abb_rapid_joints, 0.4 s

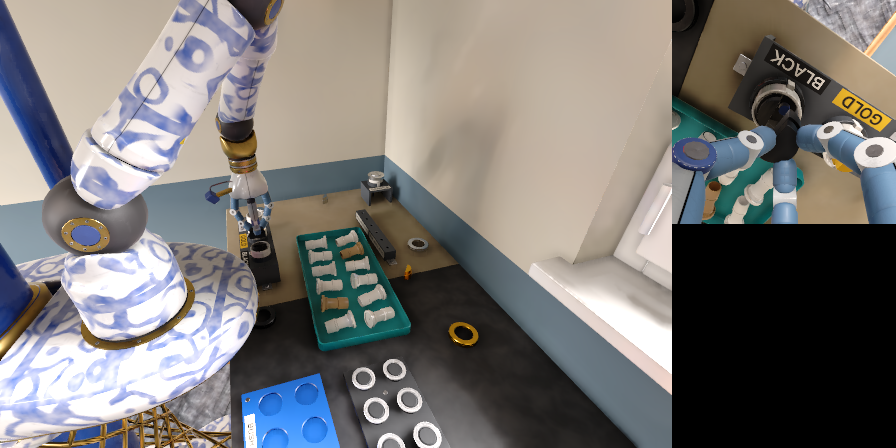R joints -10 40 65 132 -58 46 16, 210 298 922, 2 -2 -100, -17 98 -2, 17, tips 0 -15 146, 15 10 146, -14 9 146. Torso joints 581. Base. Camera 323 -418 1354, 10 84 -53, 99 -13 -3
MoveAbsJ [-9.5,40.1,65.3,131.9,-57.6,46.2,16.3], vmax, fine, tool0;
g_MoveTo 17.2;
Set_thumb [0.0,-15.2,146.5];
Set_index [15.5,9.6,145.9];
Set_middle [-13.9,8.7,146.3];
Set_torso [581.1];
Set_base [0.0,0.0,0.0];

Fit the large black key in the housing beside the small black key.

MoveAbsJ [-10.2,40.6,64.1,132.5,-58.9,45.3,16.8], vmax, fine, tool0;
g_MoveTo 2.2;
Set_thumb [0.0,-1.7,139.9];
Set_index [0.1,0.2,137.2];
Set_middle [1.9,-2.0,136.9];
